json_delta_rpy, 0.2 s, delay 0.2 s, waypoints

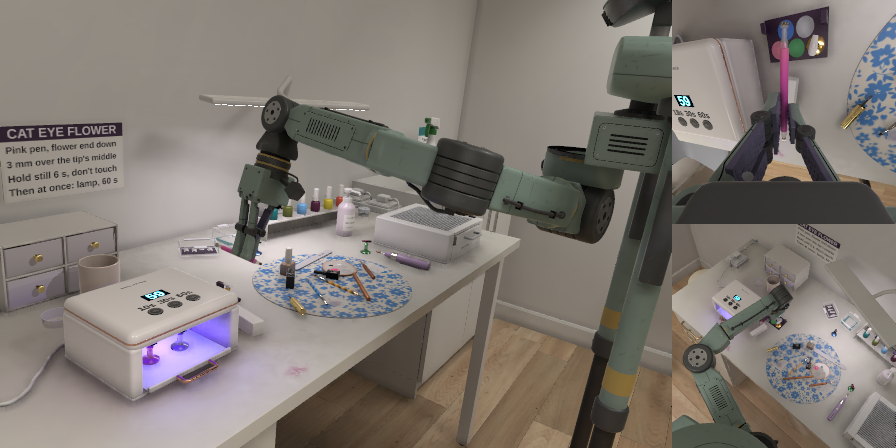R 744 293 131, 9 31 -95, -26 -91 -32, 8. Base. Camera 233 1060 458, 39 -88 -28, -90 -43 9

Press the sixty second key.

{"arm": {"position": {"x": -6.8, "y": -67.0, "z": -14.9}, "rotation": {"roll": -5.7, "pitch": 1.4, "yaw": 39.7}, "grip": 0.05}, "base": {"forward": 0.0, "left": -0.4, "turn_left": 0.0}}
